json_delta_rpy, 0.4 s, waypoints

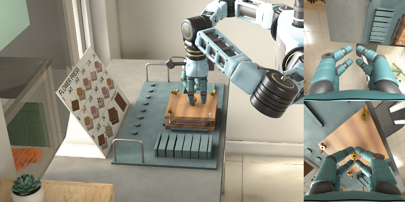R 413 -158 138, 1 -1 -100, -79 61 -2, 0, tips 19 -8 131, 19 8 131, -19 8 131, -19 -8 131. L 392 261 316, 0 0 -100, 0 -100 0, 8, tips 19 12 131, 19 -12 131, -19 -12 131, -19 12 131. Base. Camera 365 1614 1028, 11 -88 -47, -99 -9 -5

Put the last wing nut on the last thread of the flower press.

{"right": {"position": {"x": -61.1, "y": 95.6, "z": -21.9}, "rotation": {"roll": 0.4, "pitch": 0.6, "yaw": 18.7}, "grip": 0.01, "thumb": {"thumb_x": 0.0, "thumb_y": 3.0, "thumb_z": -1.2}, "index": {"index_x": 0.0, "index_y": -5.2, "index_z": -2.2}, "middle": {"middle_x": 0.0, "middle_y": -3.3, "middle_z": -1.4}, "ring": {"ring_x": 0.0, "ring_y": 3.3, "ring_z": -1.4}}, "left": {"position": {"x": 0.0, "y": 1.0, "z": -0.7}, "rotation": {"roll": -0.1, "pitch": -0.1, "yaw": 0.0}, "thumb": {"thumb_x": 0.0, "thumb_y": 0.0, "thumb_z": 0.2}, "index": {"index_x": 0.0, "index_y": -0.4, "index_z": 0.1}, "middle": {"middle_x": 0.0, "middle_y": -0.1, "middle_z": 0.5}, "ring": {"ring_x": 0.0, "ring_y": -0.4, "ring_z": 0.3}}}
